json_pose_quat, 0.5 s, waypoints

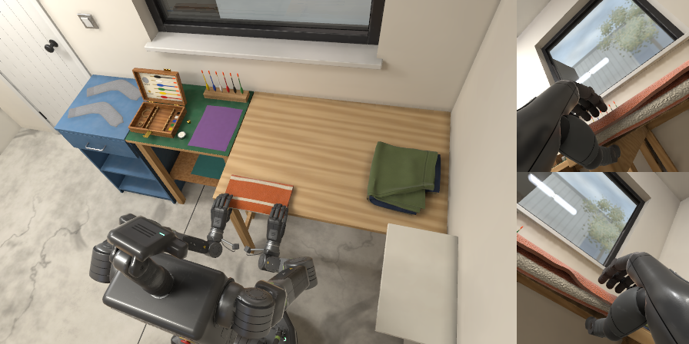R 497 -79 2, 94 5 -35, 35 2 94, 52, tips 15 13 124, 21 80 125, 4 80 125, -13 80 122, -27 82 109. L 486 145 1, 94 5 -35, -35 -1 -94, 52, tips 15 -13 124, 21 -80 125, 4 -80 125, -12 -80 122, -28 -83 109. Base. Camera -115 -433 1401, 47 30 -83, 33 -93 -15
{"right": {"position": [0.497, -0.079, 0.002], "rotation": [0.393, 0.564, 0.597, 0.415], "gripper": 0.052, "thumb": [0.015, 0.013, 0.124], "index": [0.021, 0.080, 0.125], "middle": [0.004, 0.080, 0.125], "ring": [-0.013, 0.080, 0.122], "little": [-0.027, 0.082, 0.109]}, "left": {"position": [0.486, 0.145, 0.001], "rotation": [0.414, -0.594, 0.567, -0.393], "gripper": 0.052, "thumb": [0.015, -0.013, 0.124], "index": [0.021, -0.080, 0.125], "middle": [0.004, -0.080, 0.125], "ring": [-0.012, -0.080, 0.122], "little": [-0.028, -0.083, 0.109]}, "base": [0.000, 0.000, 0.000]}

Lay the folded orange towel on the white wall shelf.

{"right": {"position": [0.496, -0.079, 0.003], "gripper": 0.045, "thumb": [0.015, 0.017, 0.124], "index": [0.021, 0.078, 0.125], "middle": [0.004, 0.078, 0.125], "ring": [-0.013, 0.077, 0.122], "little": [-0.027, 0.079, 0.109]}, "left": {"position": [0.485, 0.145, 0.002], "gripper": 0.042, "thumb": [0.015, -0.022, 0.124], "index": [0.021, -0.074, 0.125], "middle": [0.004, -0.077, 0.124], "ring": [-0.012, -0.074, 0.122], "little": [-0.027, -0.077, 0.109]}}
